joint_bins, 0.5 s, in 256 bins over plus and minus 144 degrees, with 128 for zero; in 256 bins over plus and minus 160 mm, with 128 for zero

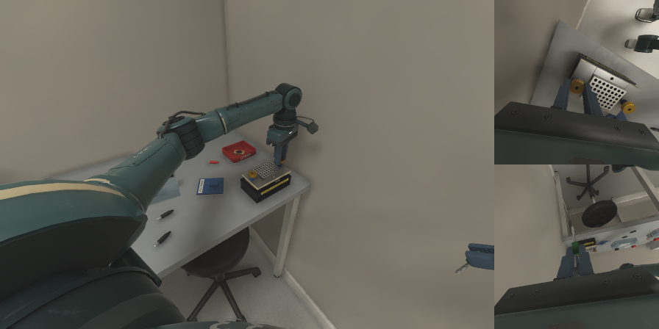R joints 112 70 -106 124 118 -49 -25, 409 -147 190, 21 67 -71, -95 32 2, 10. L joints 81 34 -69 65 77 -100 113, 587 262 94, 1 -1 -100, -100 9 -1, 24. Torso joints 316. Base. Head 36 37. Camera 100 51 458, 65 47 -60, 58 -81 0

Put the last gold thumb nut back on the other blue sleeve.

128 128 128 128 128 128 128 1 130 128 125 127 130 129 72 42 128 128 128 128 128 128
